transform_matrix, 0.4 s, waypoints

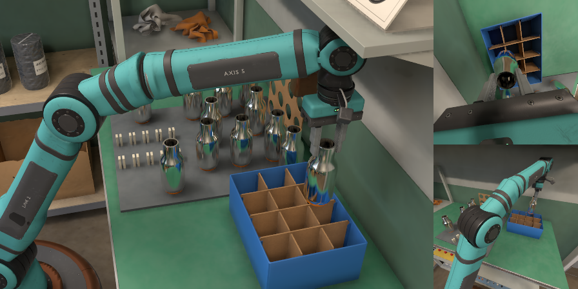R 819 -309 304, 0 0 -100, -100 -1 0, 40. Base. Camera 389 -1082 937, 20 78 -59, 97 -25 0
matrix: 0.010 -1.000 -0.001 0.819 -1.000 -0.010 0.003 -0.309 -0.003 0.001 -1.000 0.304; gripper: 0.040
base: 0.000 0.000 0.000

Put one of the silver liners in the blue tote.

matrix: 0.010 -1.000 0.000 0.854 -1.000 -0.010 -0.002 -0.381 0.002 0.000 -1.000 0.276; gripper: 0.030
